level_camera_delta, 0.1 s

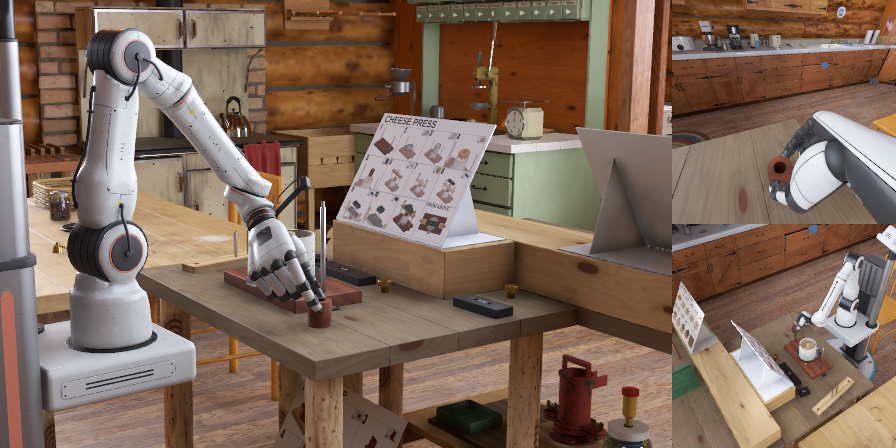R -38 517 1927, 56 83 -5, -9 0 -100, 21, tips 22 37 176, 22 96 177, 9 62 92, -14 59 82, -30 58 75. Base. Camera 567, 0 18 98, 100 0 0

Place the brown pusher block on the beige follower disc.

R500499500500500500485t502529492i504472491m500502498r499500498l500501498
